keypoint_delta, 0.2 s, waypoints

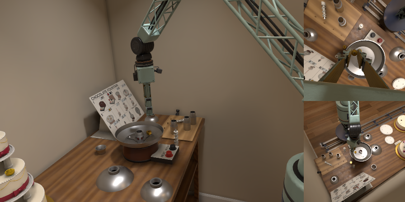R -49 448 1135, 2 100 1, 11 1 -99, 25. Camera 665, -2 33 94, 100 7 0

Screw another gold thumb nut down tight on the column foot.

R450509477490501486499500511
